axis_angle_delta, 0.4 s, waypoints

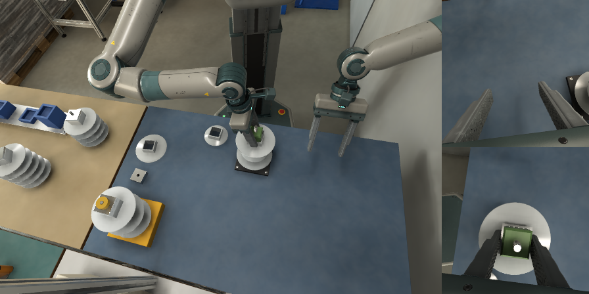R 506 -52 172, 6 24 -97, 96 -26 -1, 48. L 572 159 180, 48 -13 -87, -25 -97 0, 80. Camera 909 -105 875, -47 -8 -88, 2 100 -10

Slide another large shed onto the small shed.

right position: 0.0 -0.1 -4.5; rotation: 0.41 -0.90 -0.14 0.3; gripper: 3.7
left position: 0.0 0.0 0.0; rotation: -0.52 0.75 0.42 0.1
